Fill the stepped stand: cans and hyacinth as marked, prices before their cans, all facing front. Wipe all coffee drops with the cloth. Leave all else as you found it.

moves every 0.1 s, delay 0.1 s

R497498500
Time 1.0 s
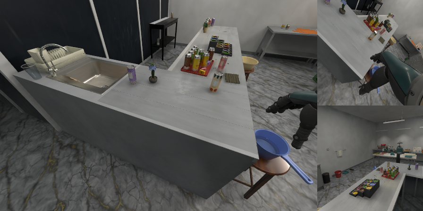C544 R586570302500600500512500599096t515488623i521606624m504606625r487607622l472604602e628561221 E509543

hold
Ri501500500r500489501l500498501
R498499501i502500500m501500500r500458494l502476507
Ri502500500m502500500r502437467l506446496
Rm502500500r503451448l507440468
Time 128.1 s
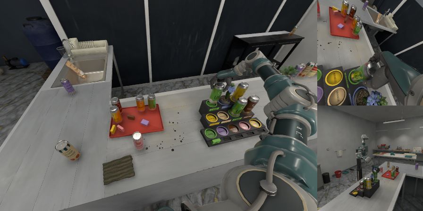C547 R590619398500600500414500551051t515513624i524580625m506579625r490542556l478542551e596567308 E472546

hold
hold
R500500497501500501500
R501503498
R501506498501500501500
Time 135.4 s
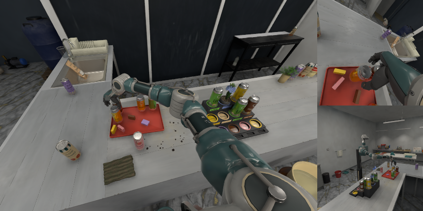C547 R430639377500600500407500536069t515505625i524589626m506589626r490540566l478539560e524584329 E472546

R499514499
R499521498
R499521498t500501500i500498500m500497500
R500519498t500507500i500492500m500492500
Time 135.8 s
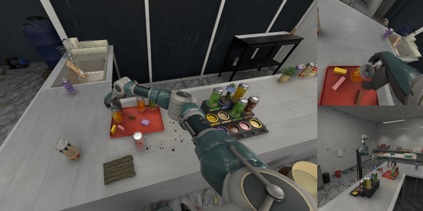C547 R430646377500600500406500535069t515505625i524589626m506589626r490540566l478539560e523586327 E472546

R500514498t500510500i500489500m500488500
R500508498t500510500i500489500m500488500
Rt500510500i500495500m500501500
R501501498t500503500i500499500m500498499
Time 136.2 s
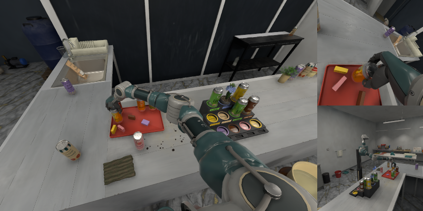C547 R429650377500600500406500535053t515511625i524579626m506579626r490540566l478539560e521589326 E472546

Rt501511499i499496499m500494498r500500498l501501498
Rt501518497i499490498m500488497r500500497
Rt501520496i499489498m500488497r500500497l501501497
R500498498t501522496i499487498m500486497r500500497
R500487498i499488499r500500497l500500498
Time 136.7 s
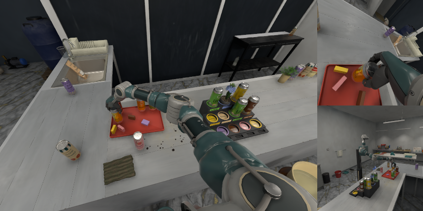C547 R429651377500600500406500535051t515513624i524579625m506579625r490540563l479540557e521589326 E472546

R500473498m500487498r500500497l500500498
R500457498500499501500m500488497r500500497l500500498
R503448495500497500500e510477509
R513447490500496500500r500501497l500501498e523477509
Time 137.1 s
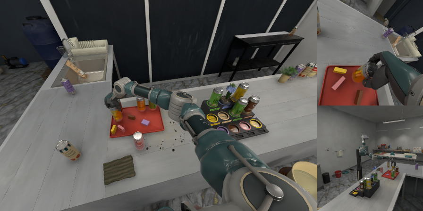C547 R430640376500600500406500534050t515513624i524579625m506578626r490540559l479540554e525584329 E472546

R525453484500496500500e534482508
R538469477500496500500e546491504
R545483473500496500500t502522496r500501499l500501498e552497499
R549495470499496500500e555501494
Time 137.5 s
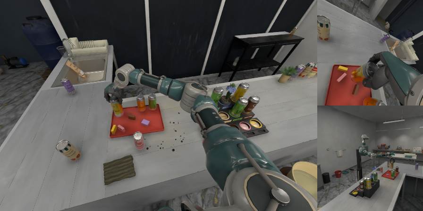C547 R442624370500600501404500529050t515513624i524579625m506578625r490541557l478541552e544579331 E472546

R549499470499495500500e554501490
R549501470500495500500t502523496r499502499e553499487
R549501470500495500500e552497484
R549501470499496499500e551495481
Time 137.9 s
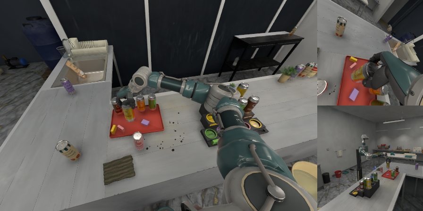C547 R462624359499600501403499523051t516513624i524578625m506578625r490543556l478542551e566578326 E472546

R550501472499496499500e549493478
R551501475499496500500e548490475
R553501478500495500500e548488471
R554501481500495500500e545484469
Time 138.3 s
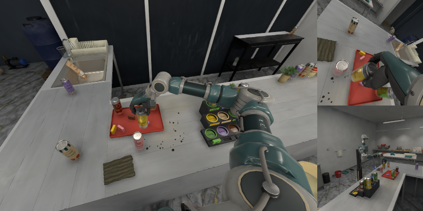C547 R483624349500600500402500517051t516513624i524579625m506578625r490543556l478542551e586574316 E472546

R555502485500496499500e542481467
R556502490499496499500e539477466
R556501494499496500500
R556500499500496500500
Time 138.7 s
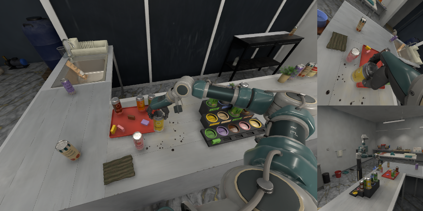C547 R506625345500600500401500511051t516513624i524579625m506578625r490543556l478542551e602565303 E472546

R556501503500495499500
R556501507500495499500
R555501510500496500500
R554500515500496500500
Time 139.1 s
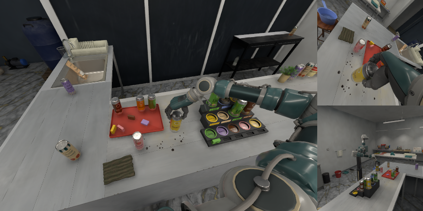C547 R528626348500600500400500505051t516513624i524579625m506578625r490543556l478542551e610558293 E472546

R553500518500495499500
R552500521500495499500
R551500522500496499500
R551500523500496499500
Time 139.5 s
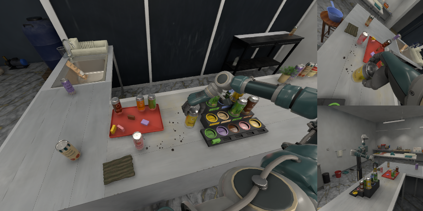C547 R547627355500600500400500499051t516513624i524579625m506578625r490543556l478542551e611556291 E472546

R550500523500495499500
R550500523500495500500
R549500523500496500500
R546500521500497499500
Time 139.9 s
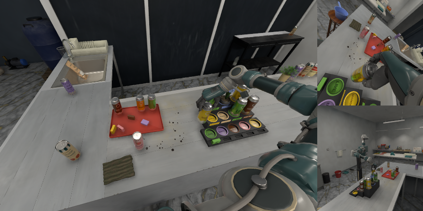C547 R571628367499600500400499492051t516513624i524579625m506578625r490543556l478542551e607560296 E472546

R541501519500497499500
R530504513
R519506507t500523496
R509503502
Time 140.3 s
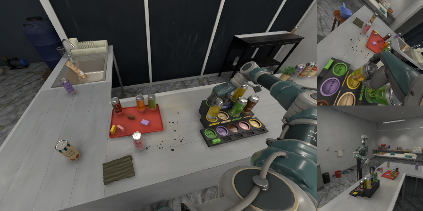C547 R585629374499600499401499489051t516513624i524578625m506578625r490543556l478542551e603565301 E472546

hold
hold
hold
hold
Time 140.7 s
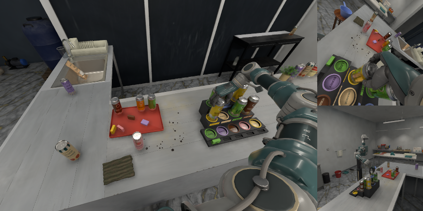C547 R587630376500600500401500489050t515513624i524578625m506578625r490543556l478542551e601566303 E472546

R499501499
R500504500
R500506499
R500507498
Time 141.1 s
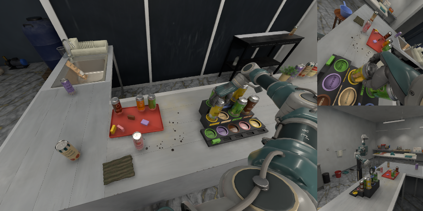C547 R588631376500600500401500489050t515513624i524578625m506578625r490543556l478542551e601567304 E472546

R499508497
R499508497
R499507498
R499505498
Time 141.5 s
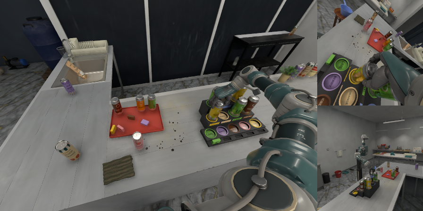C547 R588635376500600499401500489050t515513624i524578625m506578625r490543556l478542551e600568304 E472546

hold
Rt502523496i498489498
hold
hold
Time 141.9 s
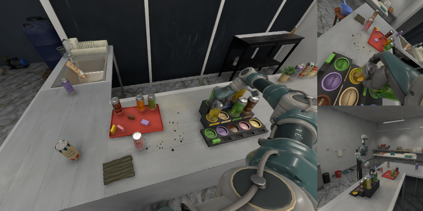C547 R588637376500600500401500489050t515513624i524578625m506578625r490543556l478542551e599569305 E472546

hold
R499499498t501517498i499491499m500491498
Rt500506500i500497500m500497500
Rt500499500i500501500m500501500
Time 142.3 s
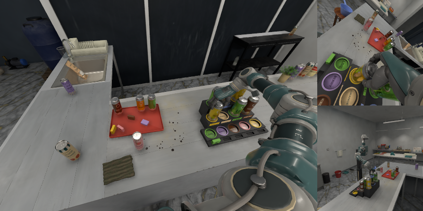C547 R588637376500600500401500489051t516512624i524579625m506578625r490543556l478542551e599569305 E472546

Rt500499500i500501500m500501500
Rt500499500i500502500m500502500
Rt500498500i500502500m500502500
Rt500496500i500505500m500506500r500499501l500499501
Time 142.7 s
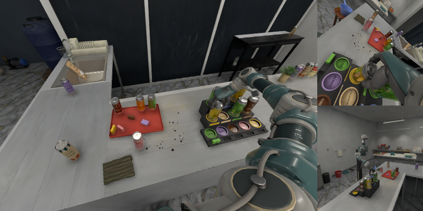C547 R588637376500600500401500489056t516509625i524581625m506581626r490543556l478542551e599569305 E472546

Rt499497500r500499502
Rt499500500r500498506l501498505
Rr500499504l501499504
R499497497t500499500i500502500m500502500r500499507l501499506
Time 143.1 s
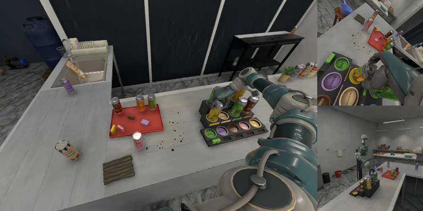C547 R588637376500600500401500489063t515508625i524585625m506586626r490541561l478540555e599569305 E472546

R499487497
R499476497r500499503l501499503
R499472497r500500502
R499475497r500500501l500500501
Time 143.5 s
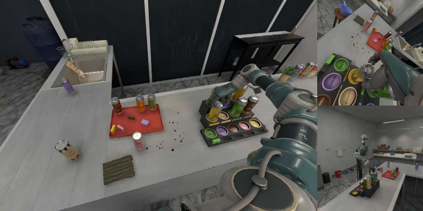C547 R588630376500600500401500489066t515506625i524587625m506587626r490540565l479539559e601567303 E472546

R499484498
hold
hold
R499499498
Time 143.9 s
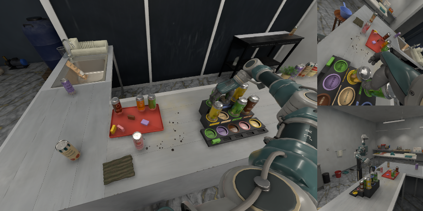C547 R588626376500600500401500489066t515506625i524587625m506587626r490541566l478539560e602566303 E472546

hold
hold
hold
R498499498
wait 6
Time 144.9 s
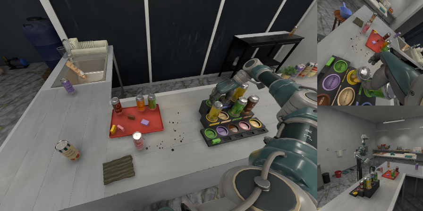C547 R588626376500600500401500489066t515506625i524587625m506587626r490541566l478539560e602566303 E472546

Re497508501
Re496514502
R499499497
Re496512502
